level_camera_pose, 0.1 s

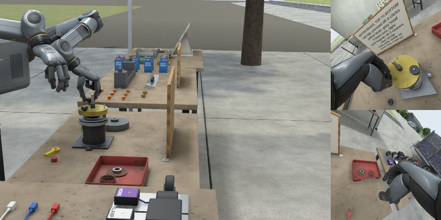R -346 299 1352, 1 100 0, 69 0 -73, 33, tips 17 22 123, 26 71 124, 6 71 124, -13 40 67. L -298 415 1657, 0 100 0, -98 0 -20, 16, tips 16 -27 124, 25 -61 125, 6 -58 125, -13 -42 57. Base. Camera 591, 0 27 96, 100 -1 0
R414575588501600500569500427033t500500500i500500500m500500500r500500500 L425604664500600500402500480016t500500500i500500500m500500500r500500500 B500500500

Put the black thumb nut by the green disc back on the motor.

R413575588501600500569500427033m500500501 L426605664500600499402500480001t502478494i499510497m500511495
